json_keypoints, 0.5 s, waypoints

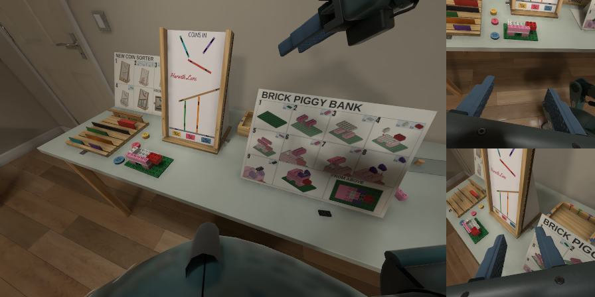R 419 -165 394, 70 39 -60, 48 -88 0, 42. L 229 471 223, 59 -49 -64, -64 -76 -1, 73. Base. Head -5 43. Camera 112 -7 441, 73 -6 -68, -9 -100 0
{"right": {"points": [334.7, -211.6, 465.3, 404.2, -138.1, 393.6, 434.3, -192.6, 393.9]}, "left": {"points": [157.8, 530.4, 299.7, 198.6, 435.8, 222.5, 258.8, 507.1, 223.3]}, "base": [0.0, 0.0, 0.000], "head": [-0.089, 0.752]}

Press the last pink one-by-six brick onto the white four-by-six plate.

{"right": {"points": [282.6, -393.9, 447.0, 364.4, -335.4, 374.4, 383.7, -394.6, 375.3]}, "base": [0.1, -0.2, 0.000]}
